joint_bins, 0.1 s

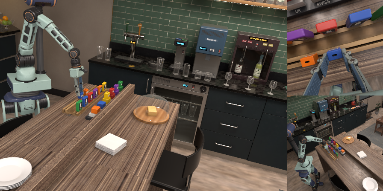R joints -6 17 38 121 -18 37 16, 374 279 72, 14 11 -98, 63 -78 0, 39. Torso joints 451. Base. Camera 2030 -442 842, -73 57 -39, 57 81 12

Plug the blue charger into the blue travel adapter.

129 127 129 123 131 134 125 0 128 128 128 128
